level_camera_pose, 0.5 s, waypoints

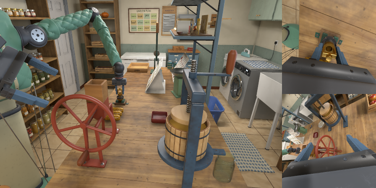R -252 165 448, 72 59 36, 12 41 -90, 110. L -174 552 1335, 0 100 0, 100 0 -3, 41. Base. Camera 650, 0 39 92, 100 1 0
R437541362572559536512541410110 L456638584500600500600500497041 B500500500

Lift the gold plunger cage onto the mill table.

R437541362572559537512541410110 L456638584500600500591500458049
